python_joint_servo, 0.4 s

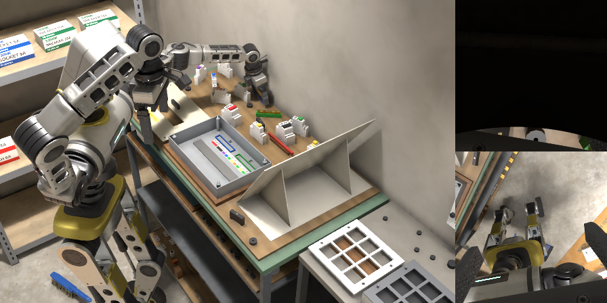R joints 168 28 -122 80 -27 115 -133, 298 -166 533, 0 0 -100, 0 -100 0, 110. L joints 63 74 -71 47 88 -68 7, 422 677 42, 17 12 -98, 56 -83 0, 99. Torso joints 466. Base. Camera 664 -1083 1281, -16 74 -66, 98 19 -3
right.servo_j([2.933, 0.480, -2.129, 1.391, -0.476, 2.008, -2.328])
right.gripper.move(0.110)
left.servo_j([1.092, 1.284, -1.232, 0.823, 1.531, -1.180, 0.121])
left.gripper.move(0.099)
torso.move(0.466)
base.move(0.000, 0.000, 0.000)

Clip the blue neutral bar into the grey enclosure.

left.servo_j([1.193, 1.441, -1.177, 1.169, 1.446, -1.377, 0.345])
left.gripper.move(0.089)
